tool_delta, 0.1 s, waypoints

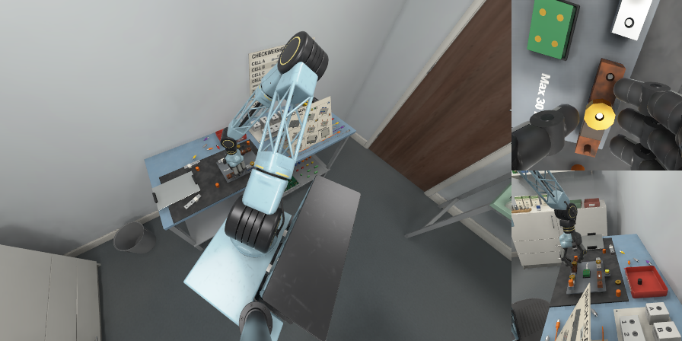R -133 884 622, 0 100 0, 70 0 -71, 35, tips 0 -29 175, 30 24 177, 0 30 178, -30 25 177. Base. Camera 968, 0 82 57, 100 0 0

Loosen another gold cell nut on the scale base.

R501500498500500501501t500498501i500505501m500499500r500503500 B500500500
